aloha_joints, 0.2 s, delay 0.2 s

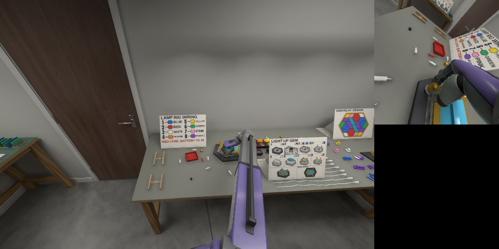R joints 36 85 225 36 -92 -102, 651 -306 939, 0 0 -100, 42 91 0, 19, tips 14 31 122, 24 64 123, 6 65 123, -8 31 78, -18 32 70. Torso joints 706. Base. Camera 43 151 1703, 80 -17 -57, -21 -98 0
[0.629, 1.478, 0.225, 0.630, -1.614, -1.782, 0.21, 0.014, 0.031, 0.122, 0.024, 0.064, 0.123, 0.006, 0.065, 0.123, -0.008, 0.031, 0.078, -0.018, 0.032, 0.070, 0.706, 0.000, 0.000, 0.000]

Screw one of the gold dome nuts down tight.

[0.616, 1.462, 0.136, 0.567, -1.111, -1.103, 0.03, 0.017, 0.047, 0.116, 0.022, 0.056, 0.121, 0.006, 0.058, 0.120, -0.008, 0.029, 0.071, -0.016, 0.030, 0.063, 0.706, 0.000, 0.000, 0.000]
